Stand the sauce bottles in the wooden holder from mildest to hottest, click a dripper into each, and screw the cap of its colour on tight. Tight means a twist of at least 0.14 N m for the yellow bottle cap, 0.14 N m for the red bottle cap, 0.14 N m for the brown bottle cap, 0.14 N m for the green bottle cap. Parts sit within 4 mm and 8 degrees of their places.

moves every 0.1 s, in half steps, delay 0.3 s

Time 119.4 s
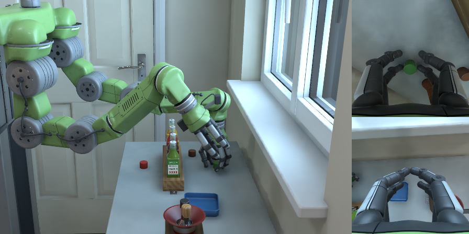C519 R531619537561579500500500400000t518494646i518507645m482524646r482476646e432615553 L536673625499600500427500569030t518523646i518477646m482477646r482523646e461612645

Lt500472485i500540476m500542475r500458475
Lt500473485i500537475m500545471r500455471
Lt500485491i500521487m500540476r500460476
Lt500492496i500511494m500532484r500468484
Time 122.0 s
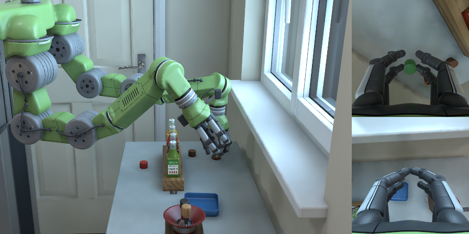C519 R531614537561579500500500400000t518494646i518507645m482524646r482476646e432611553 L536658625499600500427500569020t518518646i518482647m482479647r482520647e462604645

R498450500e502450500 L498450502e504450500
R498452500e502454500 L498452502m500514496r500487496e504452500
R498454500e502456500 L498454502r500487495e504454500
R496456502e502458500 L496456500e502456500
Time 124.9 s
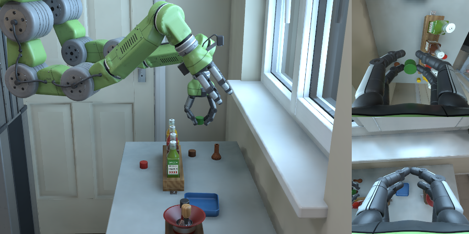C519 R531579537561579500500500400000t518494646i518507645m482524646r482476646e432574553 L519623609500600501401500486020t518518646i518482647m482481647r482520647e448569639

L446506456500414502500r500478491e476504485
L462510468500430502500e484508488
L480516484498450500500m500523491r500477491
L491516495498470500500
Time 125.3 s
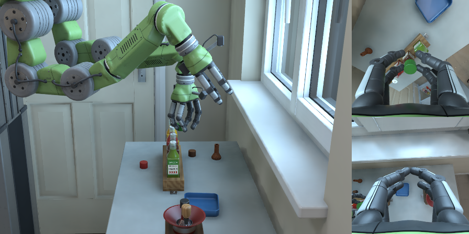C519 R531579537561579500500500400000t518494646i518507645m482524646r482476646e432574553 L506624596501600500434501424020t518518646i518482647m482480647r482520647e439568635

L496510502500486500500
L498502502r500476491
Lr500476490
Lm500524490
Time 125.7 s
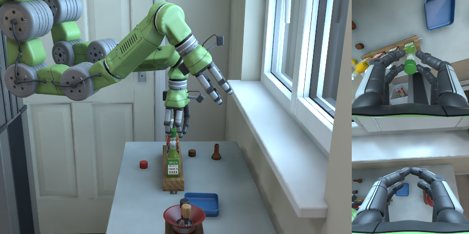C519 R531579537561579500500500400000t518494646i518507645m482524646r482476646e432574553 L501627592500600500468500405020t518518646i518482647m482480647r482520647e436569634

hold
Lr500475490
hold
Lm500525490
hold
Lr500474489
hold
L498502502
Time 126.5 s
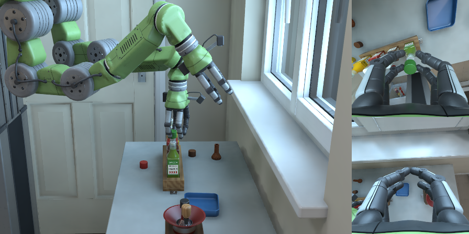C519 R531579537561579500500500400000t518494646i518507645m482524646r482476646e432574553 L501628592500600501470501405020t518518646i518482647m482480647r482520647e436569634

L500512502m500526489r500473489
L502520502
L502524502498498500500r500473488
L500520502m500527489
L498518502
L498514502r500472488
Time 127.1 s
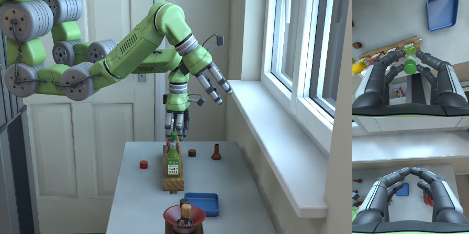C519 R531579537561579500500500400000t518494646i518507645m482524646r482476646e432574553 L501630592500600501470501405020t518518646i518482647m482480647r482520647e437570634

hold
L496502502m500527488
Lm500528488r500472487
hold
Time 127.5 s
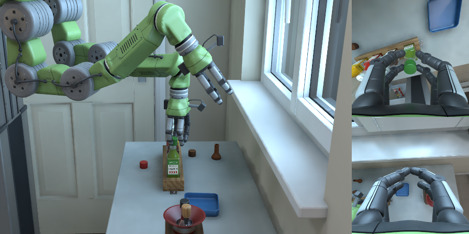C519 R531579537561579500500500400000t518494646i518507645m482524646r482476646e432574553 L502634591500600500470500404020t518518646i518482647m482481647r482520647e437572634

L496502502500510500500r500471487
L496502497500542500500
L491502493500574500500m500529487
L489502491500598500500
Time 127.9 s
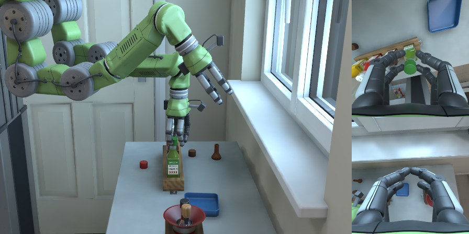C519 R531579537561579500500500400000t518494646i518507645m482524646r482476646e432574553 L502634591500600500470500405020t518518646i518482647m482480647r482519647e437572634

L485502492500610500500
L483502494500616500500r500470487
L482502498500616500500
L480502502500616500500m500530487
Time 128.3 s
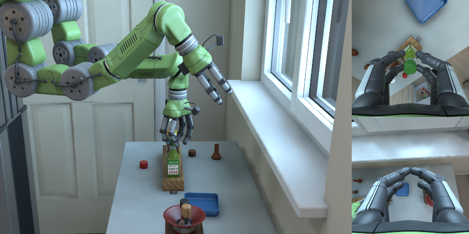C519 R531579537561579500500500400000t518494646i518507645m482524646r482476646e432574553 L500634589500600500424500435020t518518646i518482647m482480647r482519647e437574633

L480502504498616500500r500470486
L481502508500616500500m500530486
L483502510500616500500r500469486
L485502512500616502500
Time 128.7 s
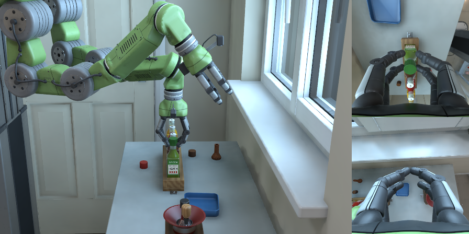C519 R531579537561579500500500400000t518494646i518507645m482524646r482476646e432574553 L497635589500600500401500512020t518518646i518482647m482480647r482519647e434577633

L488502516500616502500m500531486
L490502517500616500500
L494502519500616500500
L496502519500616500500m500531485
